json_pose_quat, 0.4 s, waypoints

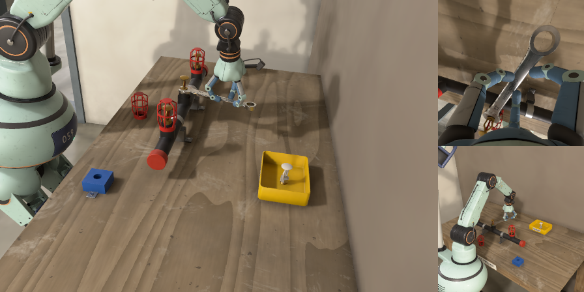R 537 154 925, 6 22 -97, -31 -93 -22, 37, tips 0 -2 139, 30 25 134, -26 28 134. Base. Camera 639 -943 1471, -10 83 -55, 99 16 7
{"arm": {"position": [0.537, 0.154, 0.925], "rotation": [0.112, -0.981, 0.158, -0.012], "gripper": 0.037, "thumb": [0.000, -0.002, 0.139], "index": [0.030, 0.025, 0.134], "middle": [-0.026, 0.028, 0.134]}, "base": [0.000, 0.000, 0.000]}

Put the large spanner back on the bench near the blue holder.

{"arm": {"position": [0.542, 0.154, 0.927], "rotation": [0.112, -0.981, 0.159, -0.011], "thumb": [0.000, 0.017, 0.123], "index": [0.028, 0.015, 0.133], "middle": [-0.027, 0.016, 0.132]}}
